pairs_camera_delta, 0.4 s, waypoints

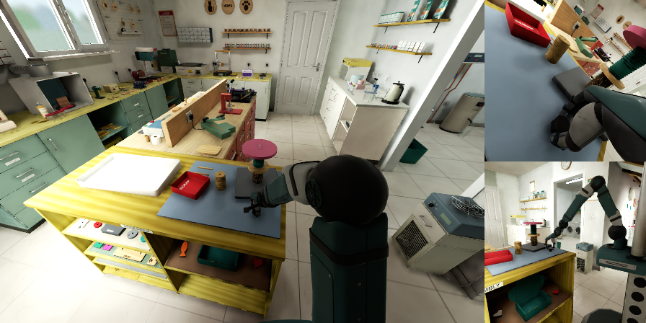R 62 222 804, -1 81 58, -18 -58 80, 32, tips 15 20 124, 21 67 125, 4 68 125. Base. Head 0 36. Camera 1537, 0 -81 -59

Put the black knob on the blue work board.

position x=+0 y=-1 z=-1 rotation rx=+0.0 ry=+0.1 rz=+0.0 grip=+2 thumb thumb_x=+0 thumb_y=-2 thumb_z=+0 index index_x=+0 index_y=+2 index_z=+0 middle middle_x=+0 middle_y=+2 middle_z=+0 | base forward=+0 left=+0 turn_left=+0.0
